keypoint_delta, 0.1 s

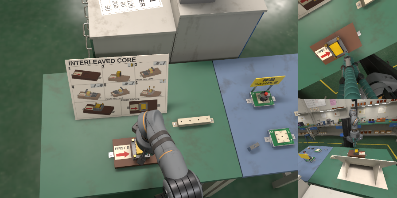R 62 1168 350, 3 100 0, 92 -3 38, 10. Base. Camera 2088, 5 89 45, 100 -5 0

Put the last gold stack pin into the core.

R499502501509499503491499495
